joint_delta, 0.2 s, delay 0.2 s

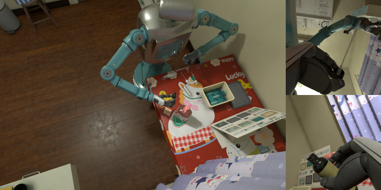R joints 52 63 -75 108 -121 -25 -117, 510 -140 878, 14 97 -22, 92 -5 38, 30, tips 16 23 125, 22 68 126, 4 68 125. L joints 43 65 -84 140 46 31 -134, 335 55 986, 65 -47 60, 44 88 20, 16, tips 16 -31 124, 21 -64 126, 4 -60 125. Torso joints 210. Base. Camera 834 -537 2061, -34 17 -93, 39 92 3

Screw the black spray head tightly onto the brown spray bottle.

R325409569582621450244485t503522494i498485495m500495498 L510523484489443635494485t501483495i499511497m500506497 B500500500
